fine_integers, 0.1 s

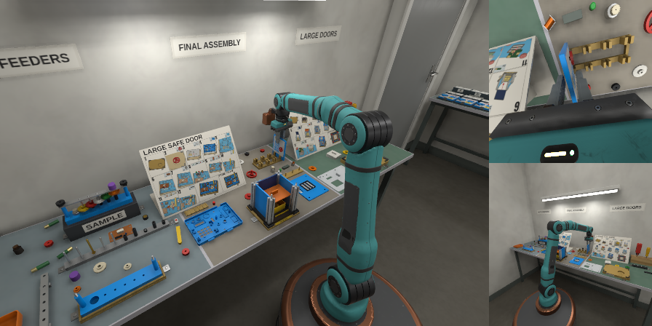R 669 -335 118, 0 0 -100, 23 97 0, 22. Base. Camera 13 672 771, 56 -61 -56, -73 -68 1
66913,-33496,11849,-3638,-31197,-45,2176,0,0,0

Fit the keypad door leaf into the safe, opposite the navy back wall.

66906,-33482,11898,-3638,-31197,-45,0,0,0,0
